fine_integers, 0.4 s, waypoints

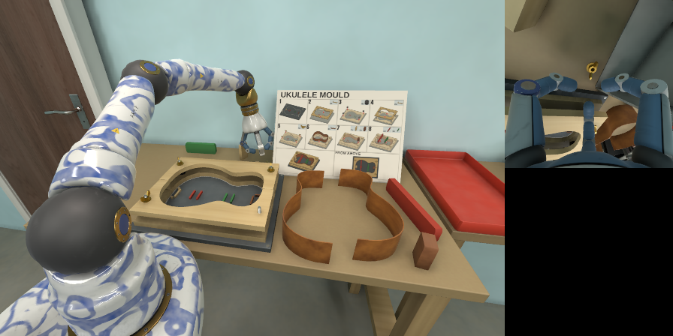R 644 -132 67, -3 -21 -98, -17 -96 22, 39, tips 0 -27 133, 24 14 132, -24 14 132. Base. Camera -117 -280 463, 84 20 -51, 21 -98 -4
64375,-13165,6698,29114,-2593,-184,3901,0,-2738,13264,2401,1423,13221,-2361,1355,13231,0,0,0

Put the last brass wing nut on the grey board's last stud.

65362,-13844,5766,29039,-2369,-104,3898,0,-2776,13265,2464,1409,13235,-2399,1383,13242,-2,3,1
